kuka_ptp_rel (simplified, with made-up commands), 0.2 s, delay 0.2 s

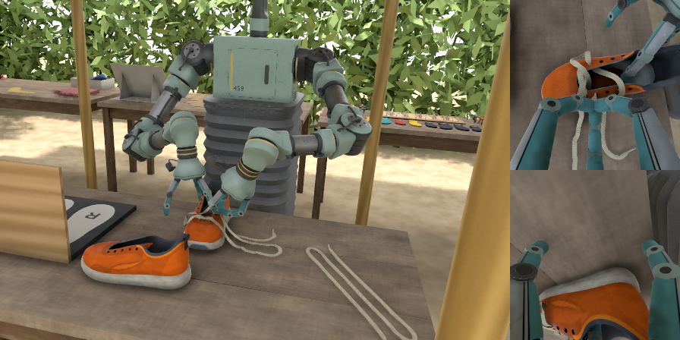R joints 31 25 -47 120 97 -138 -9, 392 -97 27, 7 15 -99, -56 82 8, 142, tips 0 -82 146, 71 41 146, -71 41 147. L joints 63 24 -71 80 119 -91 101, 505 21 75, -19 -48 -85, -86 -33 38, 0, tips 0 6 134, 6 -5 134, -6 -3 134. Torso joints 398. Base. Camera 1478 313 535, -93 -19 -32, -22 97 5

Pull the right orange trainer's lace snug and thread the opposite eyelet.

L: PTP_REL {A1 0.01, A2 0.12, A3 0.12, A4 0.00, A5 0.45, A6 -0.09, A7 -0.21}
